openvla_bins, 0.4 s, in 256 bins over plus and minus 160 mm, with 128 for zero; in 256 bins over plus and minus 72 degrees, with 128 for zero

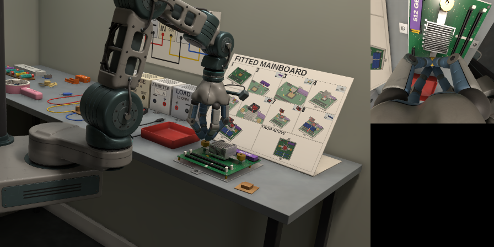R 61 31 1300, -10 95 29, -95 0 -31, 8, tips 0 -14 156, 14 0 155, 0 13 155, -14 0 155. Base. Camera 469, 9 -95 -29

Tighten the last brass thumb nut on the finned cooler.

127 138 131 124 172 141 0 128 152 110 94 128 99 128 94 99 162 128 99 128 128 128
